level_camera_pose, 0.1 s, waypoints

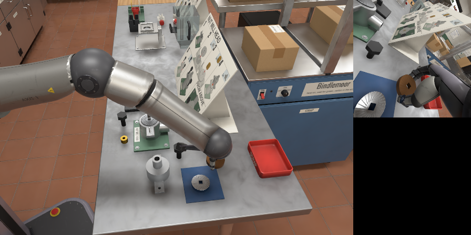R 108 624 496, 0 100 0, 39 0 92, 48, tips 13 8 104, 20 69 105, 5 68 105, -8 36 47. Base. Camera 1491, -1 68 73, 100 1 0
R527656374500600500539500592048t500500500i500500500m500500500r500500500 B500500500

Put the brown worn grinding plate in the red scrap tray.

R526655374500600500539500592033t501519497i499491499m500490498r500499501 B523490500
